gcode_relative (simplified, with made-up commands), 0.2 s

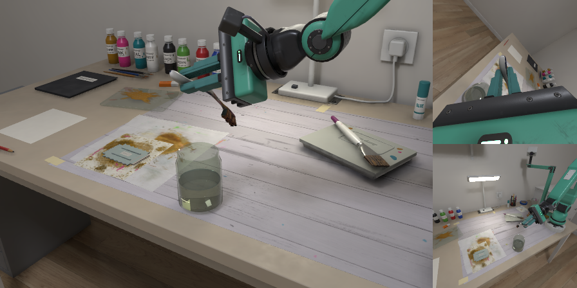R 466 50 237, 92 10 -38, 37 -51 77, 13. Camera 80 557 448, 50 -74 -45, -84 -54 -3

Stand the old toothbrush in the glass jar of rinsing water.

G91 G1 X6.7 Y18.2 Z7.4 A7.7 B-2.6 C-0.5 S0.0
